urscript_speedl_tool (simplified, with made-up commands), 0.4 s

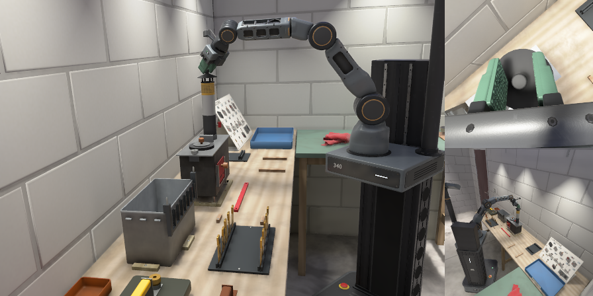R -70 88 1598, -51 72 47, 68 0 74, 32. Base. Camera 594, -1 26 97, 100 4 0

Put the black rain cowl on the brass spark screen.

speedl(in_tool([0.006, -0.001, -0.013, 0.00, 0.00, 0.00]), a=5)
rq_move(169)
set_base([0.000, 0.000, 0.000])
